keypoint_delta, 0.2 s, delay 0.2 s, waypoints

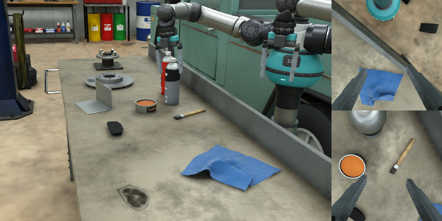R 29 354 1393, 11 99 -7, 90 -13 -42, 80. L 367 287 1098, 0 100 0, 89 0 -46, 80. Camera 542, 1 36 93, 100 -3 0

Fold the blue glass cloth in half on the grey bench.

R519521491514505480523491511 L500500500
